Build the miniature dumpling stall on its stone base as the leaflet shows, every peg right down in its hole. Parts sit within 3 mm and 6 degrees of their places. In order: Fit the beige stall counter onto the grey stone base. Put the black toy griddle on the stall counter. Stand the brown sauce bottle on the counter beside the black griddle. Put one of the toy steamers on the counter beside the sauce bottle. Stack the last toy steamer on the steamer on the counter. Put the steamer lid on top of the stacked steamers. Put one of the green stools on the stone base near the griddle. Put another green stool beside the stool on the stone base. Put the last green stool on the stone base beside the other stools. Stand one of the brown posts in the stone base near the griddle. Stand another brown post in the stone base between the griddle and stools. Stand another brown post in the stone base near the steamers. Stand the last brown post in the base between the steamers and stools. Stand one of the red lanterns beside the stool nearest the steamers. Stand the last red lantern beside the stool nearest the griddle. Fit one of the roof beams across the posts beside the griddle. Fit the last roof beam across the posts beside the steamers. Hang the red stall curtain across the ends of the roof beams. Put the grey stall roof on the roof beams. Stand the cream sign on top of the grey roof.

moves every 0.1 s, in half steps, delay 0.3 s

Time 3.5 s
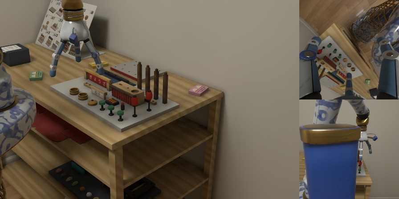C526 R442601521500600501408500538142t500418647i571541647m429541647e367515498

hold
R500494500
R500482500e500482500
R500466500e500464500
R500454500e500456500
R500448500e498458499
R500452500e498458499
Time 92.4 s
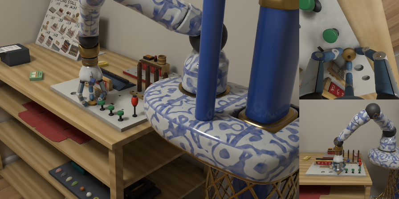C526 R444654573500600500405500532036t500475647i523514646m477513646e466535519

Rt500506497i494496497m507496497
Ri495497498
Ri495497498
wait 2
R500490500i494497498
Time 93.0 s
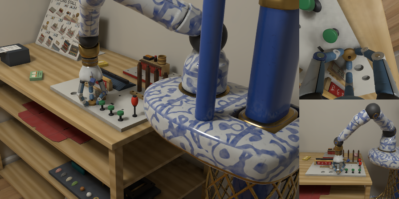C526 R444654573500600500405500532033t500477646i522513646m478513646e466535519

R500480500
R502466501m507496497
R504452502t500506498i494496497e515476485
R513434514m507495497e522466489
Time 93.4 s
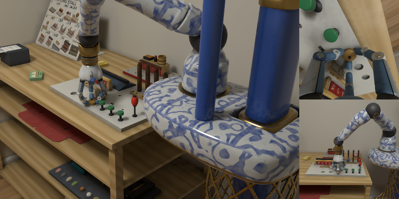C526 R444652573500600500405500532033t500477646i522513646m478513646e466533519

R525422526i493496497m508495497e528456499
R539424543t500507498i492495497e529456513
R550434555m509495497e527464526
R556444565e524472535
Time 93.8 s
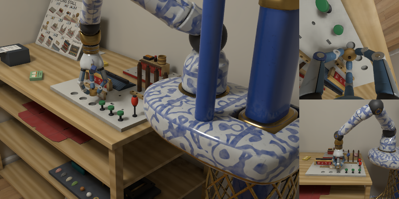C526 R446641575499600500405499532033t500477646i522513646m478512646e470528517

R563454569e523478542
R566462573e521484547
R566470573500500500500e517490550
R567474575e516494551
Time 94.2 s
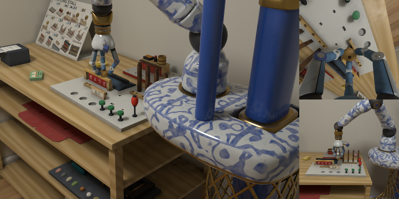C526 R459626590499600500405499532032t500477646i522513646m479513646e477518524

R567478575e517498554
R568480574e518502557
R569482575e519504559
R568486576e520508560
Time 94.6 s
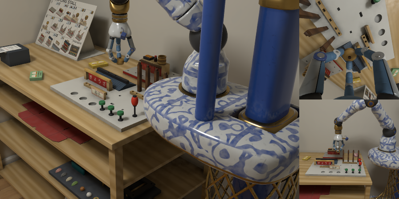C526 R471620604499600500405499531032t500477646i522513646m479513646e480517533

R568488576502500501500e519514562
R569488575
R568492576
R568498576
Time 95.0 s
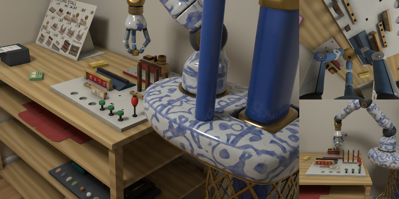C526 R486617621499600500405499531032t500477646i522513646m479513646e485518546

R569506575i492496497m508494496e528532567
R566518573e527540568
R561530568e531542566
R545542548e525538551
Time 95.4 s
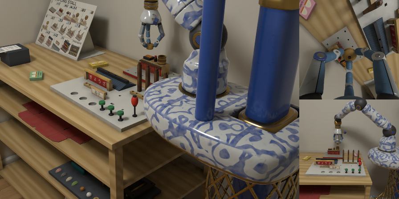C526 R504616640499600500405499531032t500477646i522513646m479513646e492524565

R526546527e514532534
R511538513e503522520
R504528505e498514508
R500514500
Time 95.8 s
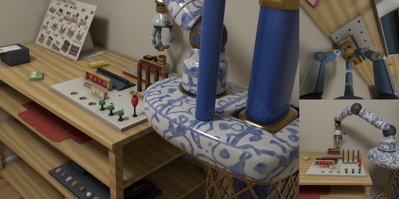C526 R513623650499600499405499531032t500477646i521513646m478512646e497531575

hold
hold
R500500500
hold
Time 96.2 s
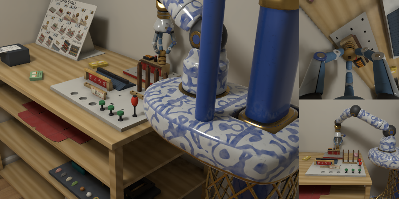C526 R514628652499600500405499531032t500477646i521513646m478512646e497535578

hold
R500502500
R500506500
R500510500
R500510500
R500510500
R500510500
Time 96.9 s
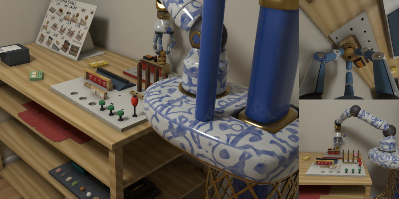C526 R514629652499600501405499531032t500477646i521513646m478512646e497535578

R500508500
R500504500
hold
hold
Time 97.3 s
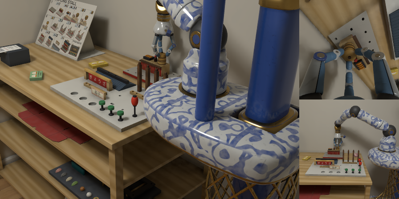C526 R514632652499600500405499531032t500477646i521513646m478512646e497536579

Rt500504498i495497498m505497498
R500500500t500501500i499499500m501499500
Rt500499500i501500500m499500500
Rt500498500i501501500m499501500
R500496500t500498500i502501500m498501500
R499486497t500497500i502502500m498501500
R496470491t500496500i503502500m497502500
R490456484t500495500
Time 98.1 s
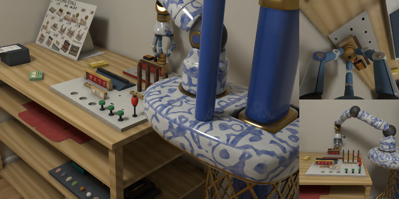C526 R514632652499600501405499531037t500475647i523514646m477513646e497536579

R475450462
R458450438e470452437
R447460420
R442476413i501500501
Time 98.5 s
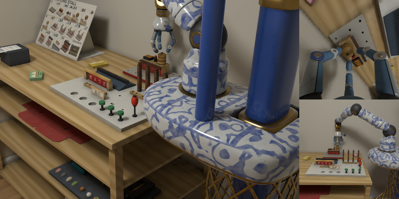C526 R512625649499600501405498531044t500470647i526516646m474515646e497532576

R441486410
R440492408e474468421
R440498408
R439504409
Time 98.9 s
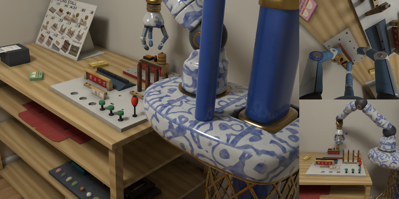C526 R499617629498600501405498531046t500469647i527516647m474515646e490518556

R439506409
R439508409e487486426
R439508409498500499500
R441510410
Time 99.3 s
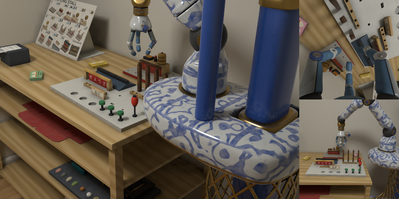C526 R486617609498600501405498532046t500469647i527516647m474515646e487512539

R443516411498500499500
R443520411e490502436
R442526413e489508440
R443534416e488512449
